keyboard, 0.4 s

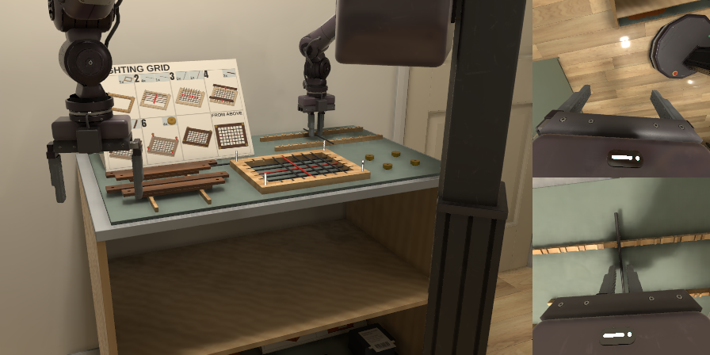R 159 430 1700, 0 100 0, 93 0 38, 19. L -267 301 809, 0 100 0, 99 0 12, 110. Base. Camera 463, 0 32 95, 100 0 0

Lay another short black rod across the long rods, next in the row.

R> x19
